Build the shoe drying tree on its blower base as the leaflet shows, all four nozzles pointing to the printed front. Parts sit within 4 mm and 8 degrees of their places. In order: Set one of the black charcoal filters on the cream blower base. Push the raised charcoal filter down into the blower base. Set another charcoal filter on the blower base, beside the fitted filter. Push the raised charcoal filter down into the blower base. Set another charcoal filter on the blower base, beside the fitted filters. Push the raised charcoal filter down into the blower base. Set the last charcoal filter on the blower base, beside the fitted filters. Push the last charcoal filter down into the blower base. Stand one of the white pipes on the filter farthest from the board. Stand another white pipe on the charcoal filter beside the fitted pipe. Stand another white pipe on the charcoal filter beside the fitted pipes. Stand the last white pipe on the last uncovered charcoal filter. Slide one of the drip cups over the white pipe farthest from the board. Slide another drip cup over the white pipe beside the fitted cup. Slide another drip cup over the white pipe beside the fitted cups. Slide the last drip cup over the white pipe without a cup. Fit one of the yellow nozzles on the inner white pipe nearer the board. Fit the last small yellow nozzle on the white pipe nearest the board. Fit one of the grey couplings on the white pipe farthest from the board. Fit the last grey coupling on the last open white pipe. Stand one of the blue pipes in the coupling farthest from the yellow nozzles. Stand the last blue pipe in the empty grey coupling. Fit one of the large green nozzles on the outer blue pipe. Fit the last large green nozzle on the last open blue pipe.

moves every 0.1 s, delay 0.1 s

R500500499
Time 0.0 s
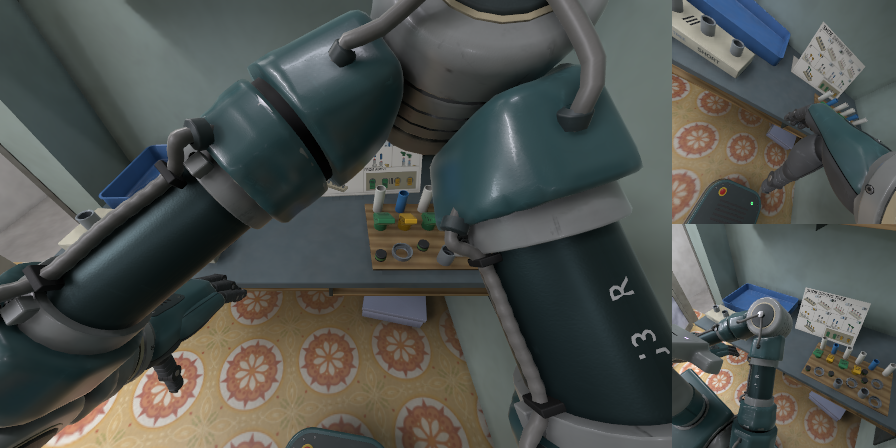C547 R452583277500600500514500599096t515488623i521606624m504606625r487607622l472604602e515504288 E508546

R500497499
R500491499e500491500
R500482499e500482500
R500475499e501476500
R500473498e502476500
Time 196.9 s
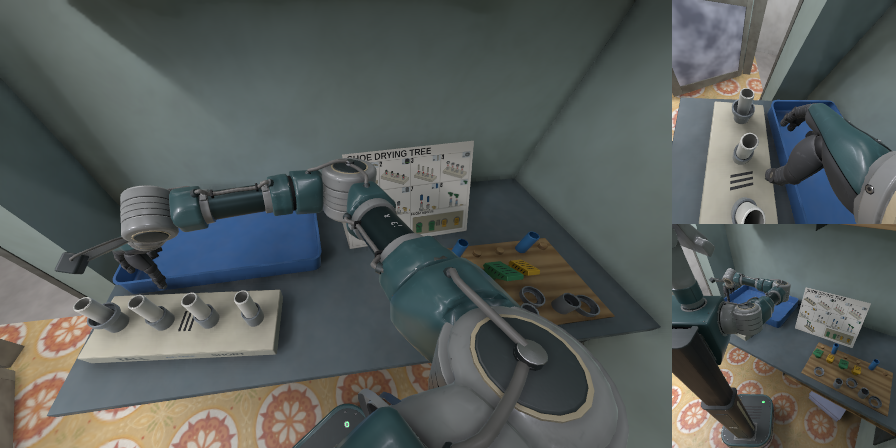C549 R399612313491598485412500548074t515502624i524591626m506591626r490540566l479539560e504571331 E463548

Re496540483
Re494539481
Re492538478
Re491537475
R500499499e489534473
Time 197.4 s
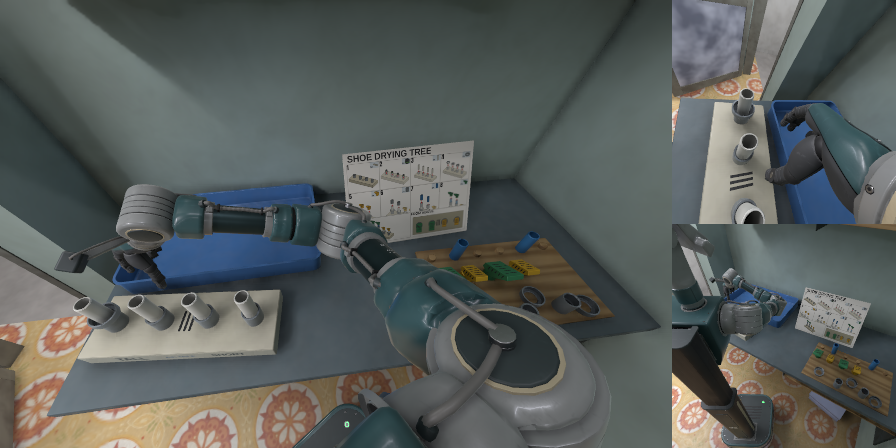C549 R399612313492598485412500548074t515502624i524591626m506591626r490540566l479539560e501591322 E463548

Re488531471
Re488525473
R500500499
hold
hold
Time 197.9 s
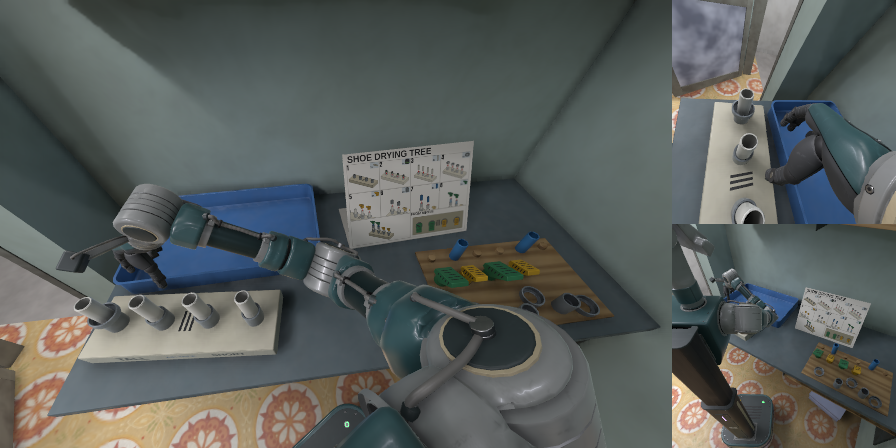C549 R399612313492598485412500547074t515502624i524591626m506591626r490540566l479539560e496604310 E463548

R514499506500501501500e514500508
R529499514e528502513
R543499523500503501500
R549499526499504500500
R552499527499507501500
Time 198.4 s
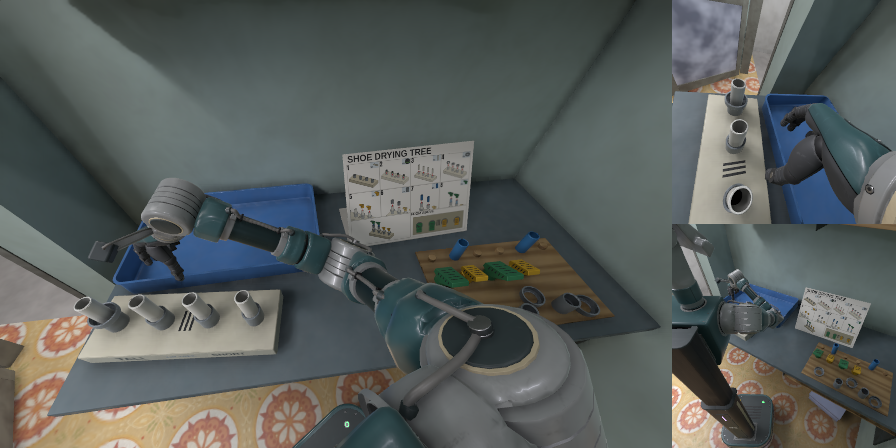C549 R409611318490598485413499549074t515502624i524591626m506591626r490540566l479539560e506605314 E463548

R552499527499509501500
R552500527498511501500
R553499528498512501500
R553500527498514501500
R553499527497515501500
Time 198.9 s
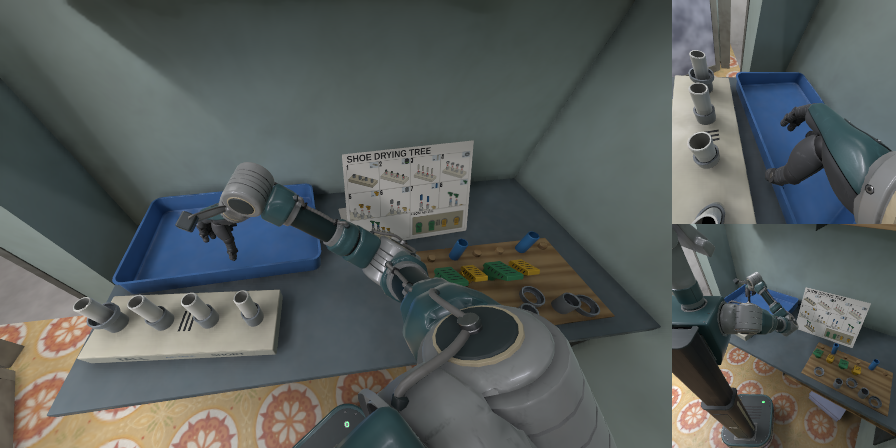C549 R435611332486598484422499563074t515502624i524591626m506591626r490540566l479539560e530608316 E463548

R554500526497516502500
R555500525497516502500
R556500522497516501500
R556500521496516501500
R556501518496515501500
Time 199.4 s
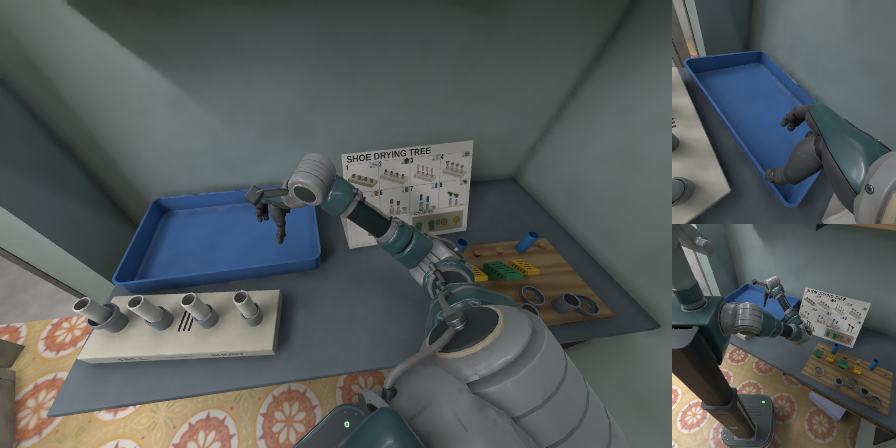C549 R462611346478596485442500581074t515502624i524591626m506591626r490540566l479539560e555607312 E463548

R558502516496515501500
R559502514496516501500
R559502512496516500500
R559502509496515500500
R560503507496514500500
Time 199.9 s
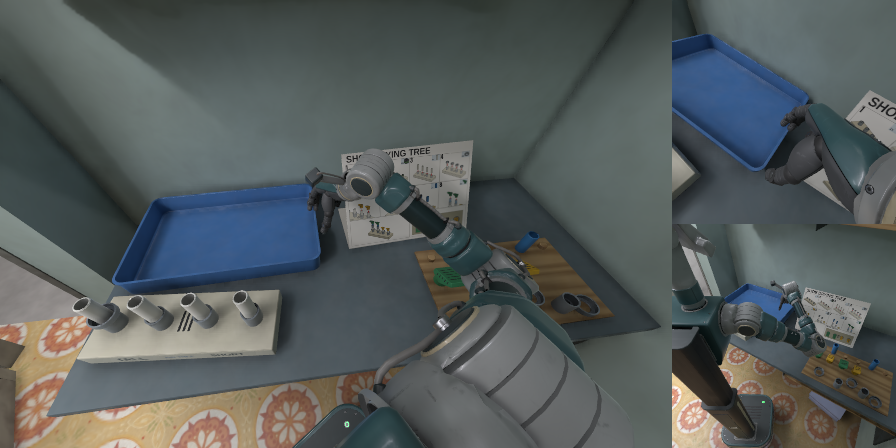C549 R490611354472595485466505594074t515502624i524591626m506591626r490540566l479539560e577602301 E463548

R561504505496514499500
R561504503497514498500
R560504500497513498500
R560505498497512498500
R560505495497512497500
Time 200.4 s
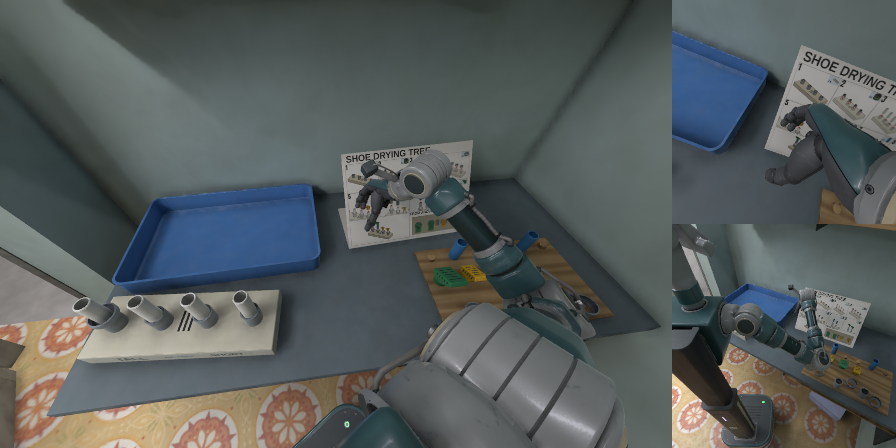C549 R523613357469594487491511599074t515502624i524591626m506591626r490540566l479539560e590603281 E463548

R560505493497512497500
R559506491498511496500
R559506489498510496500
R558507487499510496500
R558506486499510496500
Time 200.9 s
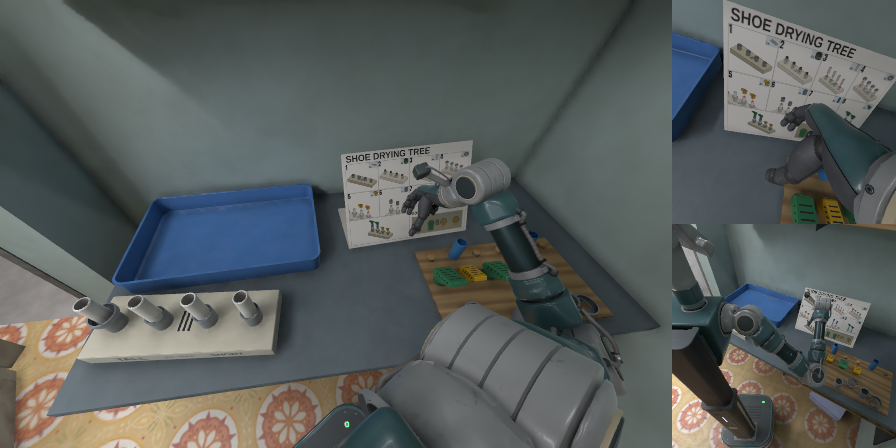C549 R553615354471595489511514598074t515502624i524591626m506591626r490540566l479539560e593606265 E463548

R557507484499509495500
R557506483500508494500
R556507481500508494500
R555506480500508495500
R554506479501508495500
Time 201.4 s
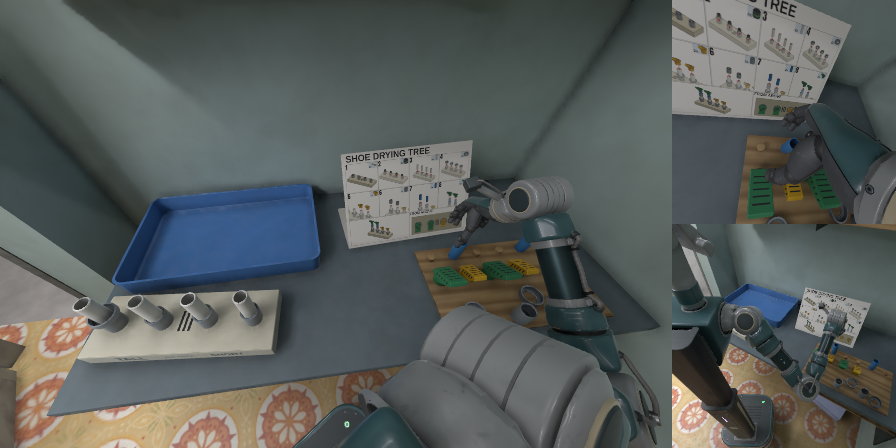C549 R582618346477597493527513595074t515502624i524591626m506591626r490540566l479539560e593607251 E463548

R554506479501508494500
R554507478501508494500
R554507478501508494500
R554506478502508495500
R554506479502508495500
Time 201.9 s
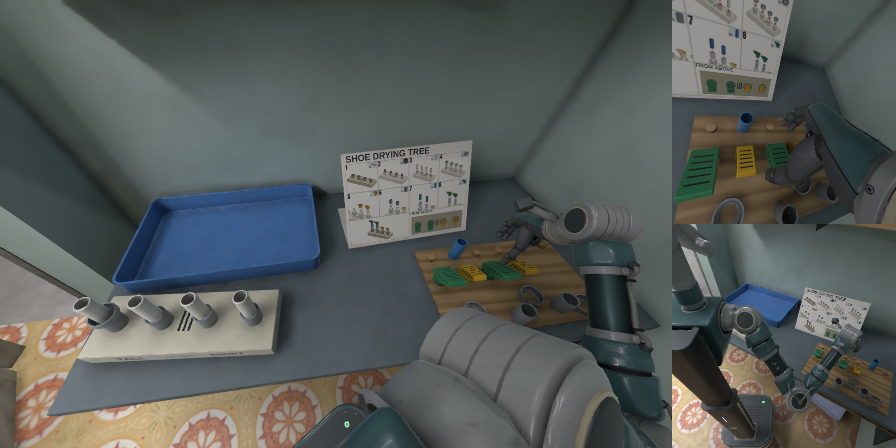C549 R608621337484599497539509592074t515502624i524591626m506591626r490540566l479539560e593607242 E463548

R554506479502508495500
R554507479501508495500
R554507479501507496500
R554507479501506497500
R553509479501505497500
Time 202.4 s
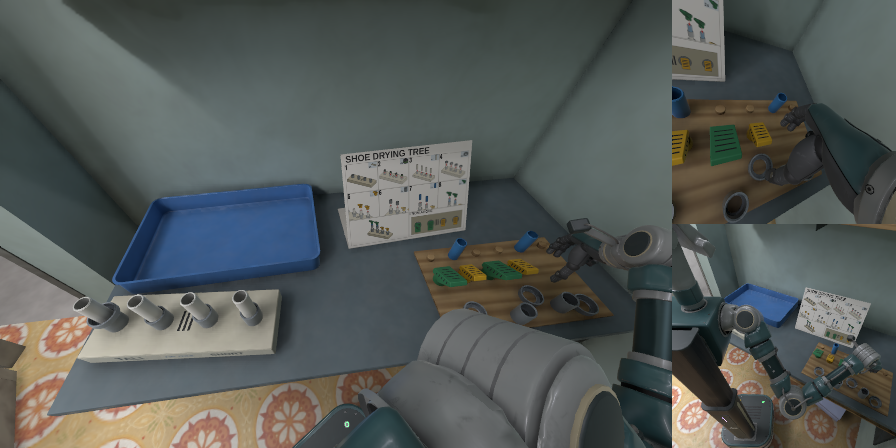C549 R639625326491600502552503585074t515502624i524591626m506591626r490540566l479539560e593604235 E463548

R552512480501505497500
R546519482
R539526485501502498500
R527531489
R516532493500501499500
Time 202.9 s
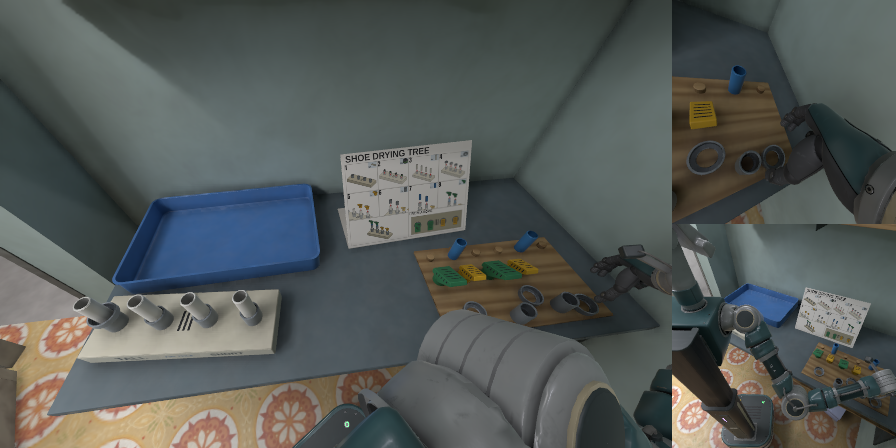C549 R663634317494600504557500582074t515502624i524591626m506591626r490540566l479539560e595602237 E463548

R506528497
R501522499
R499512500
hold
hold
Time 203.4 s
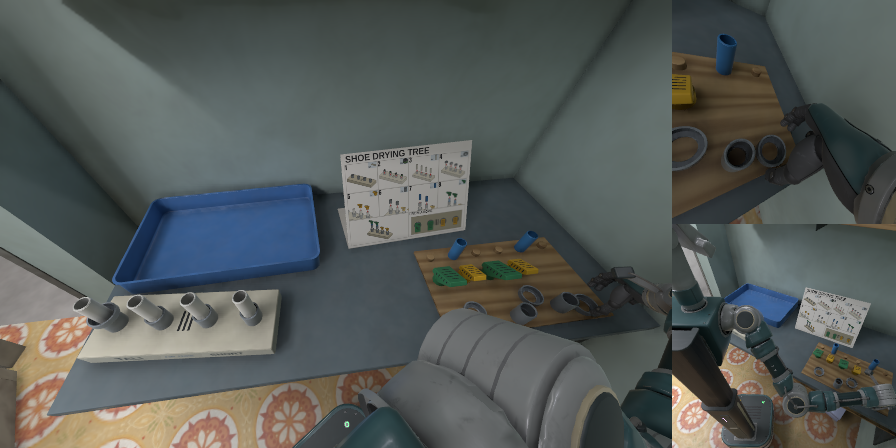C549 R666645316494600504557500582074t515502624i524591626m506591626r490540566l479539560e594605239 E463548

R498499500
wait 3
R498499501
R497499501
hold
R497499500
R498499500
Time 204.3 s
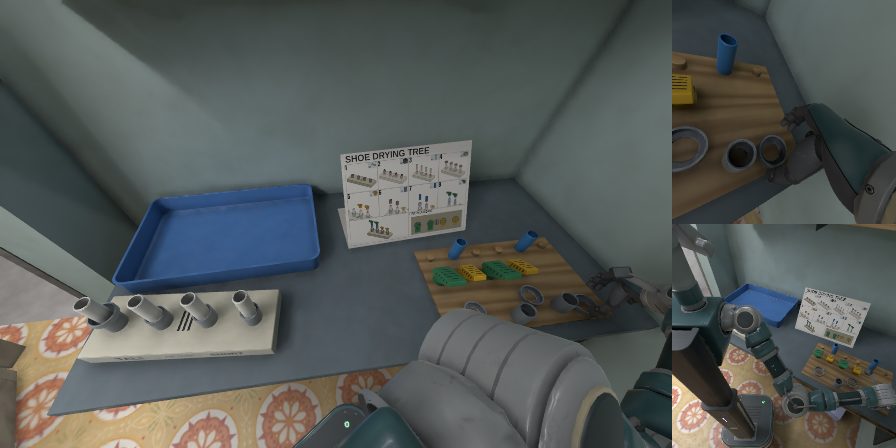C549 R666645316495600504557500582074t515502624i524591626m506591626r490540566l479539560e593605239 E463548

hold
hold
R498509500
R498518500
R498522499
R499517500
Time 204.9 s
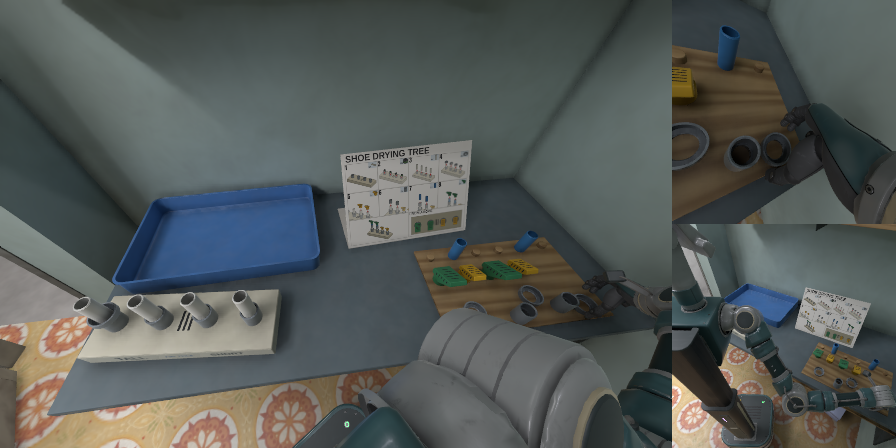C549 R666650316494600504557500582074t515502624i524591626m506591626r490540566l479539560e593606240 E463548

R498509500
R498503500
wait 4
Rt500503500i500498500m500497500
Rt500505500i500496500m500495500
R499499500t500505500i500495500
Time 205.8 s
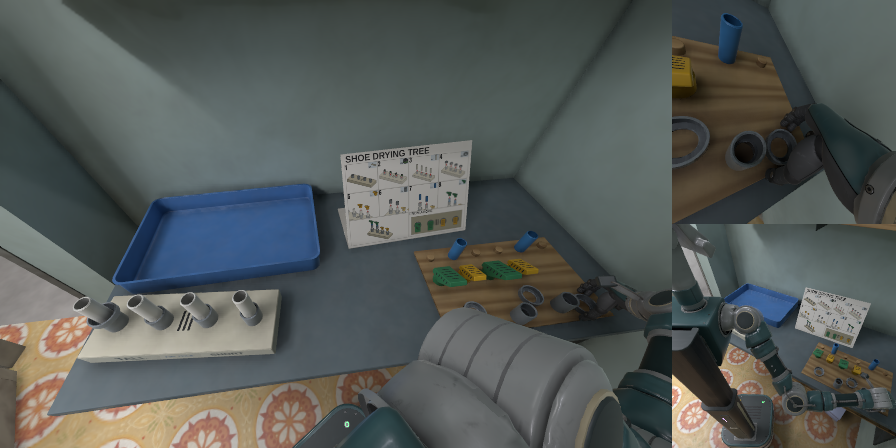C549 R666654316495600504557499582072t515504624i524590625m506591626r490540566l479539560e592607240 E463548

Rt500505500i500495500m500495500
Rt500505500i500495500m500495500
Rt500504500i500495500m500495500
Rt500504500i500495500m500495500
Rt500504500i500495500m500495500
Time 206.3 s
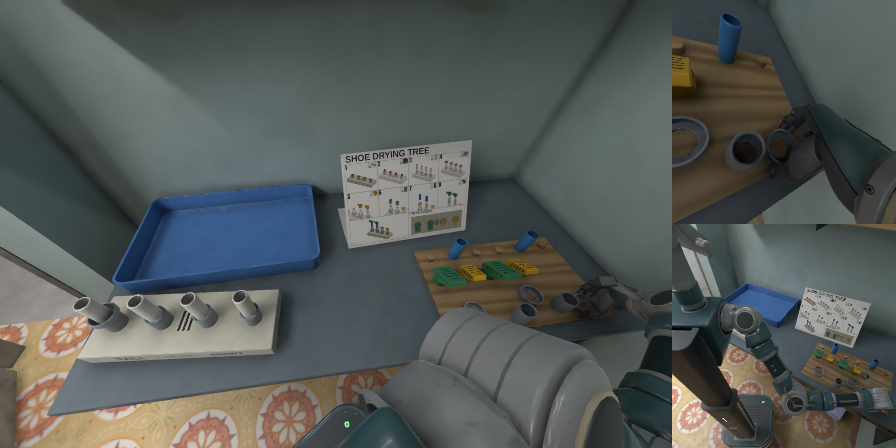C549 R666654316495600504557500582057t515511624i524582625m506583626r490540566l479539560e592607240 E463548

Rt500504500i500495500m500495500
Rt499500500i500499500m500499500
Rt500506500i499498500m500498500r500500499l500500499
Rt501512499i499496500m500496499r500500497l501500497
Rt501516498i499493499m500494498
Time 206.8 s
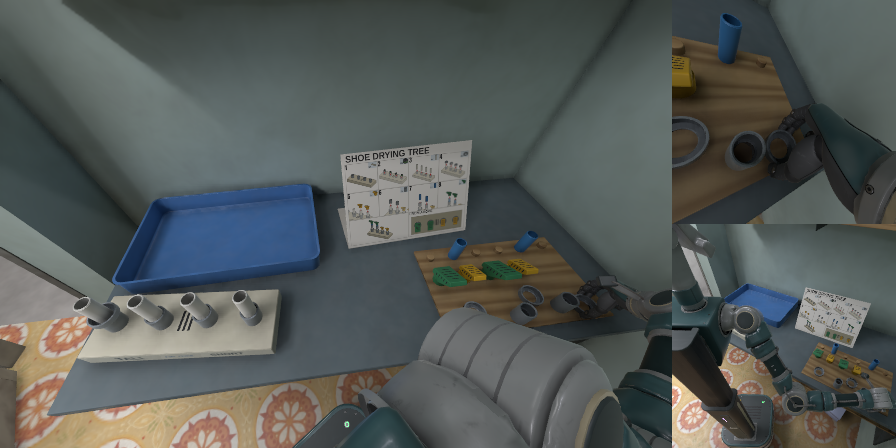C549 R666653316495600504557500582052t515512625i524579626m506580626r490540565l479539558e592607240 E463548

R498493500m500493498r500500497l501501497
R498485500t501515498i499491499m500491498r500500497l501501497
R498478500
R497473501r500500497l500500498
R491466504r500500497l500500498
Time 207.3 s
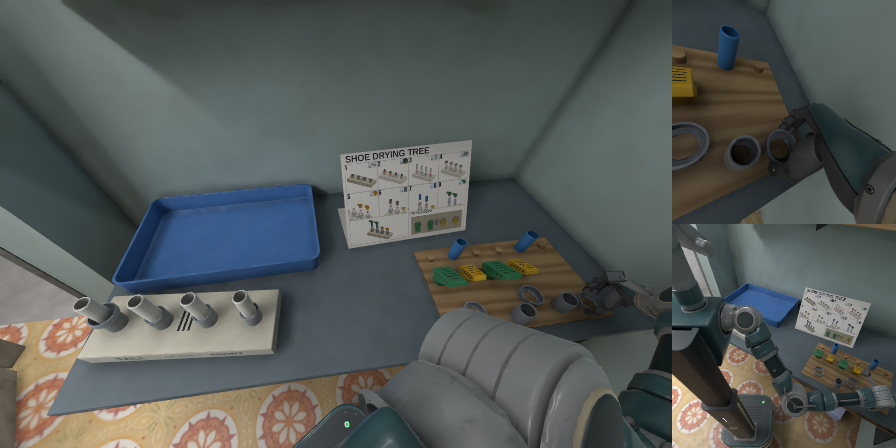C549 R665646316494600504557500582051t515513624i524579626m506580625r490540560l479540554e593605239 E463548

R483460507
R470459511r500501498l500501498
R460462515
R451470519
R447478520500499501500i500492499r499501499l500501499
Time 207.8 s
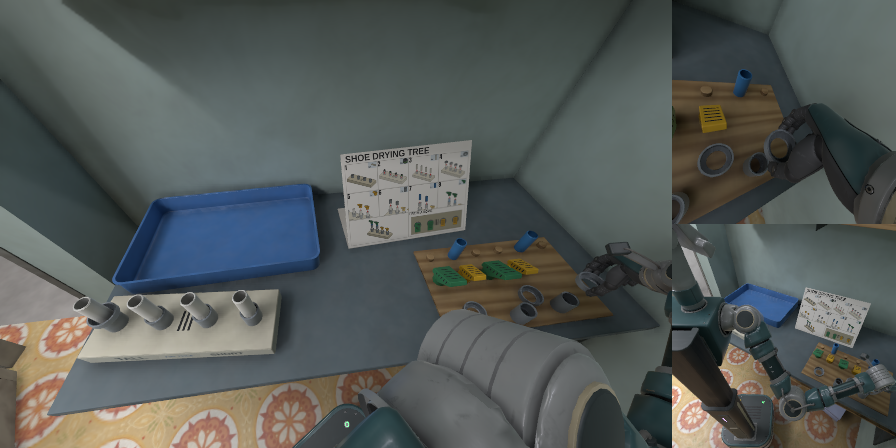C549 R653629321495600504558499582051t515513624i524579626m506580625r491541557l479541552e593604235 E463548

R444486521500498501500
R443490521500497501500
R442493522500496501500r500502499
R443494522500495501500
R443494522500493501500
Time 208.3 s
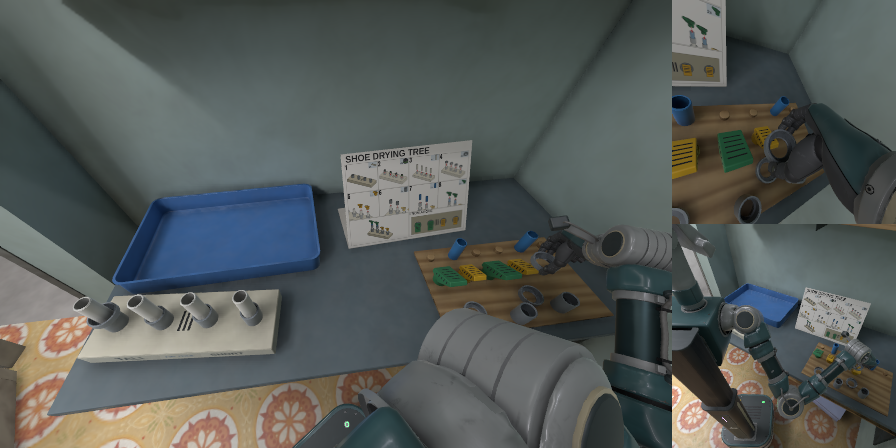C549 R622623332494600504553500585051t515513624i524578626m507580625r490543556l478542551e590608236 E463548

R443494521501492502500
R442494521501491502500
R442494520501490502500
R442494519501490501500
R442495518501490501500
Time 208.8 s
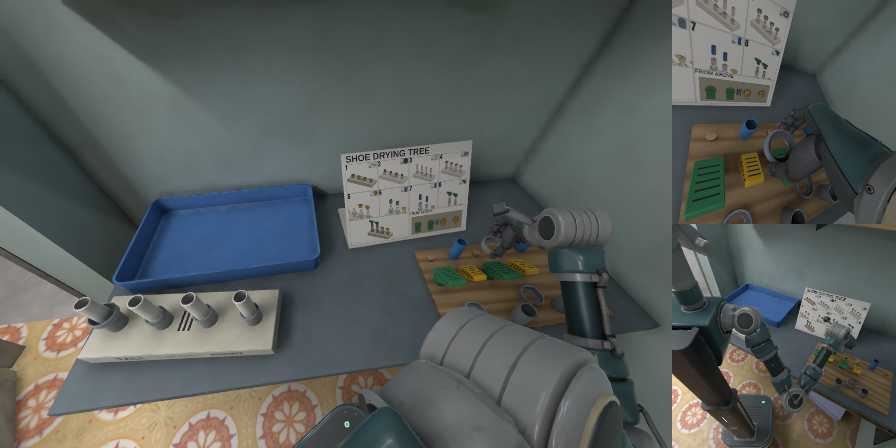C549 R597621341492600504541500591051t515513624i524578626m507580625r490543556l478542551e589611241 E463548

R441494517501490502500
R441494515501490502500
R441494514501491502500
R441494513501491501500e501499527
R440494511501490501500
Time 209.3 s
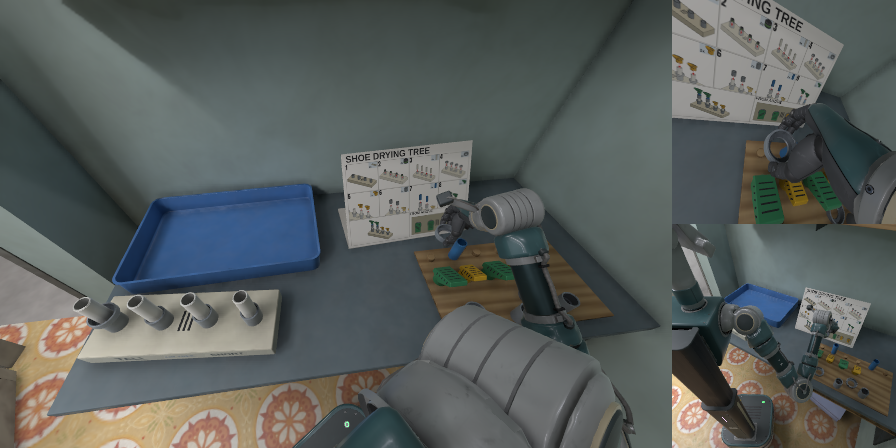C549 R568618349489599504526499597051t515513624i524578626m507580625r490543556l478542551e588613252 E463548

R440494510501490501500
R439494508501490502500
R440494507501490502500
R439494506501490501500
R439494505501491501500
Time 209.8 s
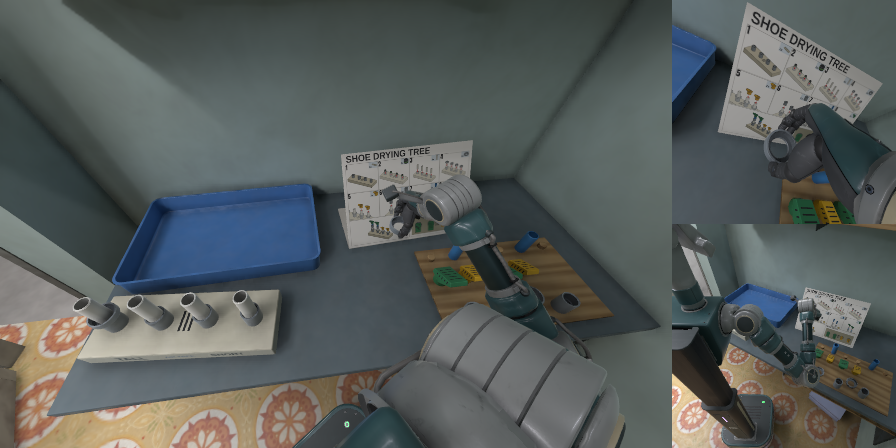C549 R535615353487599503508498600051t515513624i524578626m507580625r490543556l478542551e586611273 E463548

R439494503501491501500
R439494502501490501500e486491542
R439493500501490500500e481491543
R439493499500490500500
R438494498500491500500
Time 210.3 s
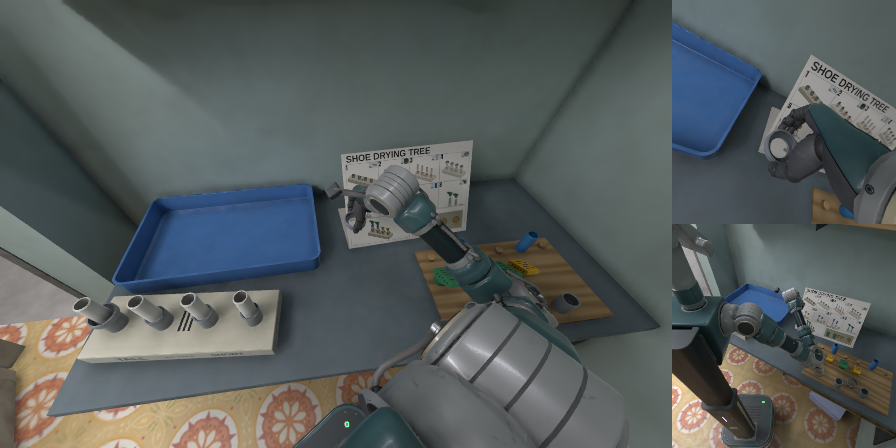C549 R505613354487599502492496600051t515513624i524578626m507580625r490543556l478542551e577608295 E463548

R438494496501491500500
R438494494501490500500
R439493493500490500500
R439493492500490499500
R439494490500491499500
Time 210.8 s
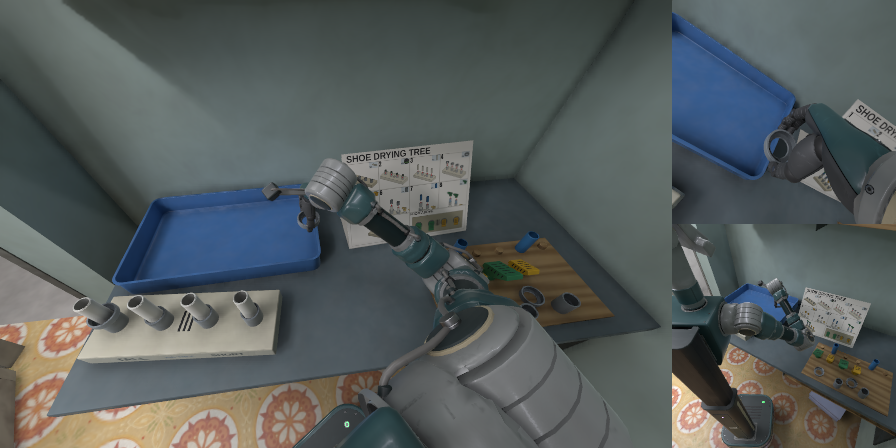C549 R478611353488599501478497597051t515513624i524578626m507580625r490543556l478542551e559609308 E463548

R440494489501491499500
R441494487500491499500
R442493484500491499500
R442494482500491499500
R443494479500491499500
